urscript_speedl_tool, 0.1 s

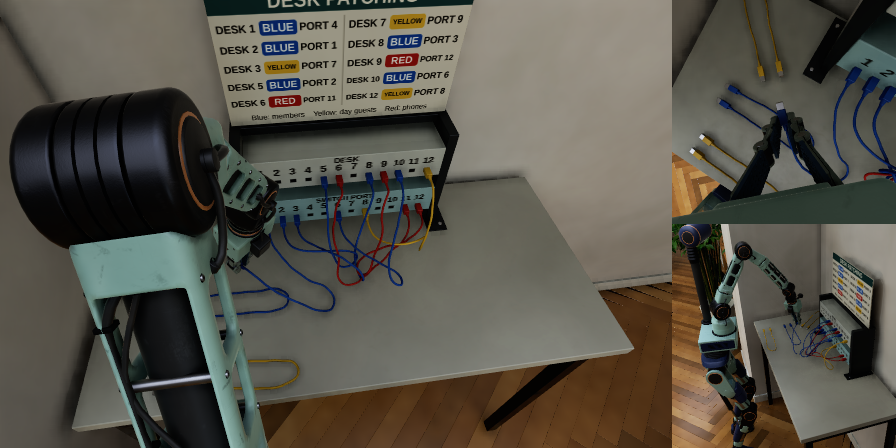R -192 697 477, -25 95 19, 60 -1 80, 13. Base. Camera 820, 1 77 64, 100 -2 0

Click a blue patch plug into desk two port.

speedl(in_tool([0.023, 0.096, -0.103, -0.21, 0.00, 0.65]), a=5)
rq_move(255)
set_base([0.000, 0.000, 0.00])
